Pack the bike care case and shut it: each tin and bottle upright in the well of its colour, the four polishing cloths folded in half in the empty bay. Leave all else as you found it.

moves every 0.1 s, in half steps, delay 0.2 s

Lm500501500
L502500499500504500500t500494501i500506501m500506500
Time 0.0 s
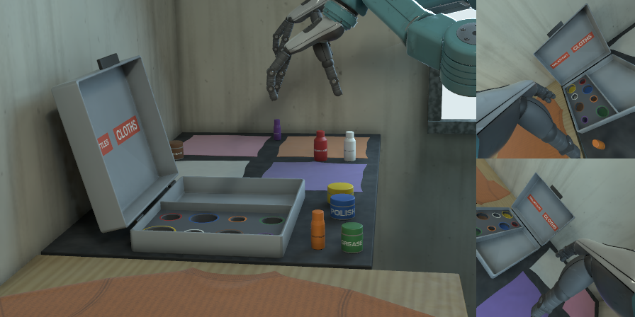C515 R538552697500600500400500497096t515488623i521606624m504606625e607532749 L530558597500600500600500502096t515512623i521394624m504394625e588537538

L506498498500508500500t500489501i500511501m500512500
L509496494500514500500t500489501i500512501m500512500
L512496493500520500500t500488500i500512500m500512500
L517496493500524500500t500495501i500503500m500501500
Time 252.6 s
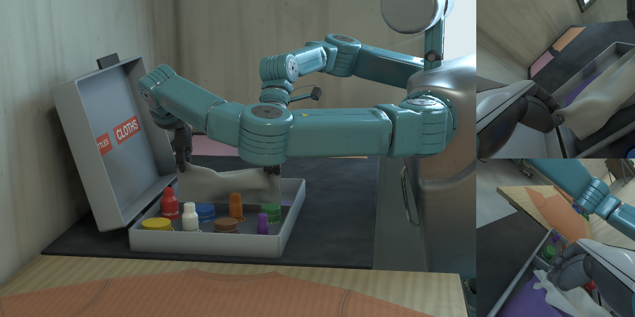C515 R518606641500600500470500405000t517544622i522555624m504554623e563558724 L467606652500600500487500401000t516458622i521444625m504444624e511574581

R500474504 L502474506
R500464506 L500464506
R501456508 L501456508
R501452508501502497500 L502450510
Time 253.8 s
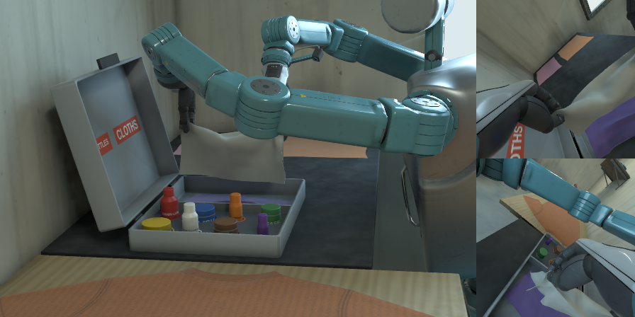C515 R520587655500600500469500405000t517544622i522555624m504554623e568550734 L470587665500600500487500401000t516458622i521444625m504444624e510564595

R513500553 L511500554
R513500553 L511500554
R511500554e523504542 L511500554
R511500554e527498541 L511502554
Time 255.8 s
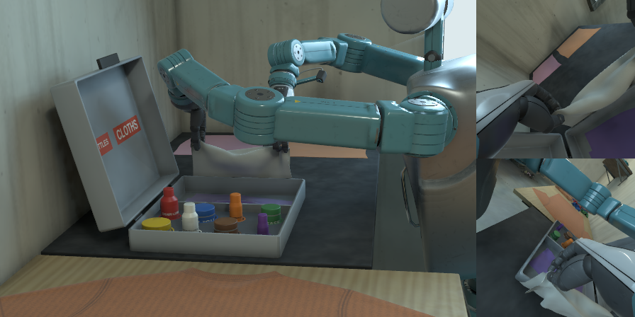C515 R523604671501600500469501405000t517544622i522555624m504554623e573560750 L474604681499600500487500401000t516458622i521444625m504444624e508571602

R490526452e478508466 L490528452
R490526452e480508465 L490526452
R490526454 L490526454
R490528454 L490528454
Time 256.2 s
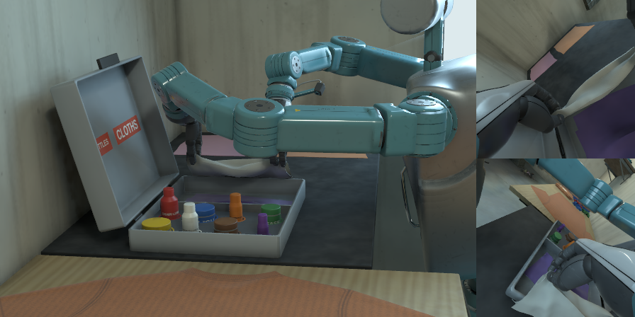C515 R521609660501600500469501405000t517544622i522555624m504554623e568562742 L471609671500600500487500401000t516458622i521444625m504444624e508575593

R490528454 L490528452
R490526452 L490526452
R490524452 L490524452
R490524454e485528463 L490524454
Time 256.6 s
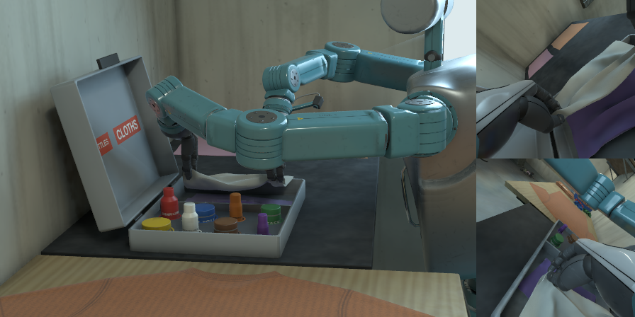C515 R519615650501600500469501405000t517544622i522555624m504554623e564565733 L469615661500600500487500401000t516458622i521444625m504444624e509578585

R492522458 L492522458
R492518464 L492518464
R493514471 L493514471
R496512478 L496512478
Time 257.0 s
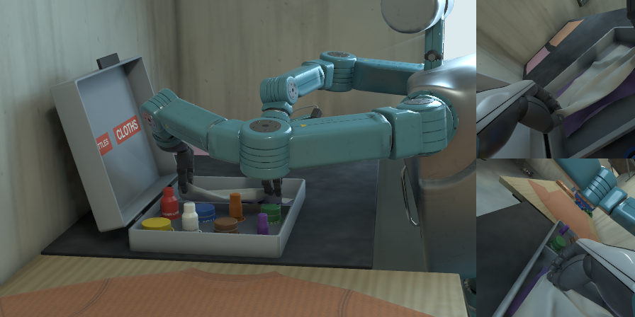C515 R518620641501600500469501405000t517544622i522555624m504554623e561569725 L467620652500600500487500401000t516458622i521444625m504444624e511581579

R498508484 L498508484e504496488
hold
hold
hold
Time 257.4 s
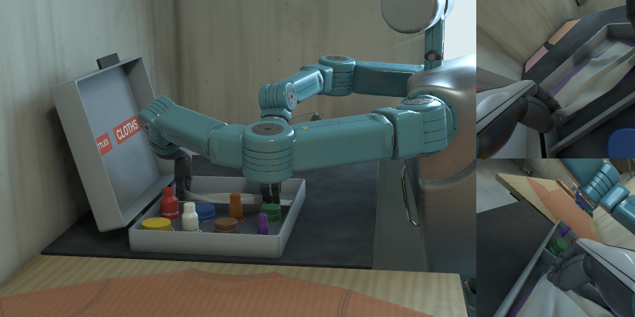C515 R517622638501600500469501405000t517544622i522555624m504554623e560570721 L467622648500600500487500401000t516458622i521444625m504444624e512581577

hold
Rt500510496i499491497m500499500 Lt500493498i499507498m500502500
Rt499500500i499499499m500504501 Lt500501500i500501500m500497501
Rt499489502i499507501m500509502 Lt499510501i500494500m500492501
Rt499485503i500509501m500511502 Lt499513502i500491501m500491501
Rt499485502i500509501m500508501 Lt499512502i500491501
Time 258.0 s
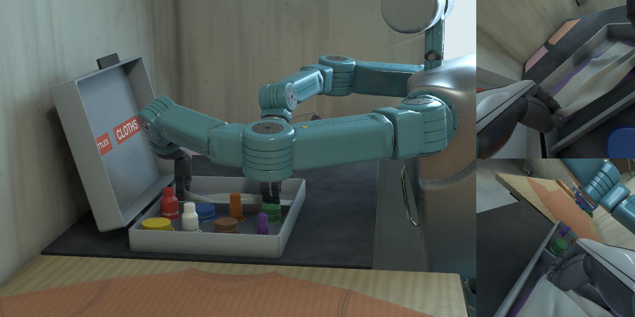C515 R517622638501600500469500405001t516542622i521557624m504558624e560570722 L467622648500600500487500401003t516460623i521443625m504441625e512580577

Rt499492501i500505500
hold
Lt500501500
hold
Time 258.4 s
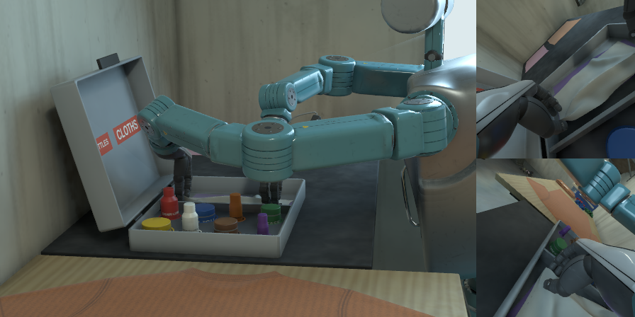C515 R517622638501600500469500405023t515528625i521566625m504565625e560570722 L467622648500600500487500401022t515472625i521434626m504435626e512580577

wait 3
R500492500 L500492500
R500484500 L500484500
R500474500 L500474500
R498466501 L500466500
R499458503499500503500 L499458503
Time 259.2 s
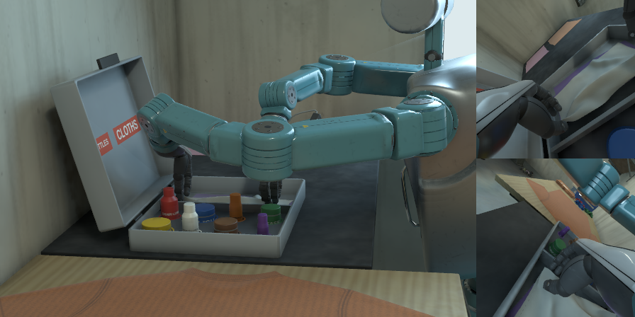C515 R517619638501600500469500405023t515528625i521566625m504565625e560569722 L467619648500600500487500401022t515472625i521434626m504435626e512579577

R502454506 L500454506
R503454514 L503454514
R506456519e509472516 L504456520
R504462522 L504462522
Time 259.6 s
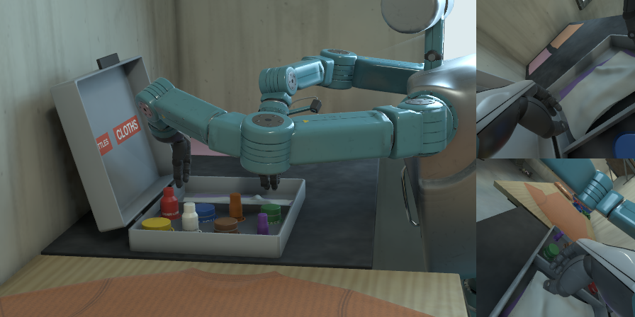C515 R517610639499600500469500405023t515528625i521566625m504565625e561565723 L467610649500600500487500401022t515472625i521434626m504435626e511576579

R504466522 L504466522
R503472518 L505474517
R503480514 L503480514
R503490507 L500488506
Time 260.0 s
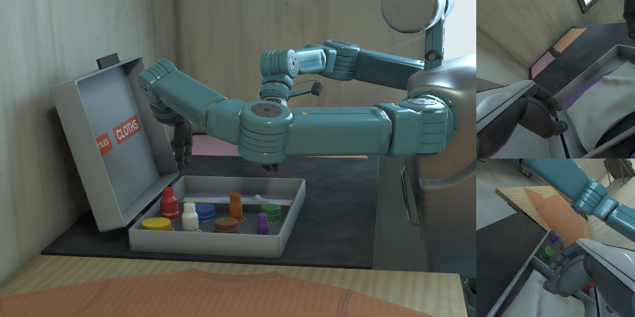C515 R518602643499600500469500405023t515528625i521566625m504565625e563560727 L468602654500600500487500401022t515472625i521434626m504435626e510572583

hold
hold
hold
R503500514500502500500t500495500i500505500m500505500
